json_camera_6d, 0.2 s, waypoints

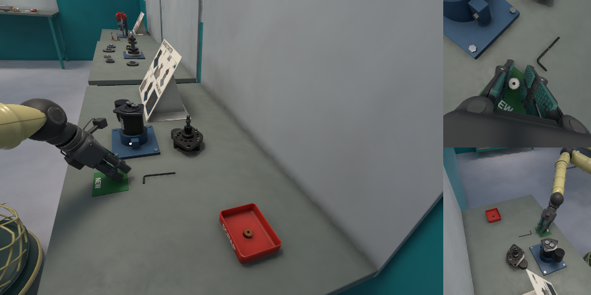R -295 61 660, 32 51 80, 71 43 -56, 24. Base. Camera 464, 9 -84 -53
{"arm": {"position": [-0.295, 0.061, 0.660], "rotation": [0.629, -0.745, 0.224, 0.710, 0.432, -0.556], "gripper": 0.024}, "base": [0.000, 0.000, 0.000]}

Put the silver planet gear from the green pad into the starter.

{"arm": {"position": [-0.295, 0.061, 0.660], "rotation": [0.628, -0.745, 0.225, 0.710, 0.432, -0.556], "gripper": 0.000}, "base": [0.000, 0.000, 0.000]}
